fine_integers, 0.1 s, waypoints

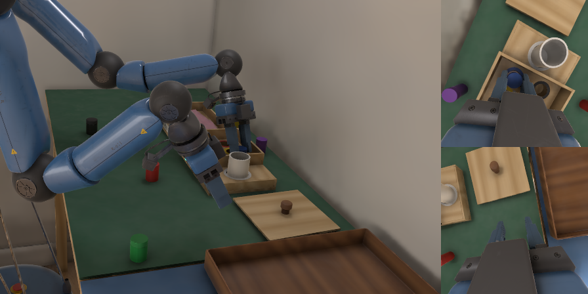R 490 -374 89, 50 1 -86, 1 -100 -1, 45. L 654 -93 51, 13 -38 -91, -95 -31 0, 31. Base. Camera 156 -1178 563, 35 85 -39, 94 -33 11
49032,-37405,8908,-30270,-80,-8143,4454,65395,-9292,5147,23162,-16734,4893,3105,0,0,0

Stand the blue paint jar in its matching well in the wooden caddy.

48947,-37399,8904,-30370,-236,-8141,4454,65373,-9280,4447,23164,-16728,4906,2739,-9,5,0
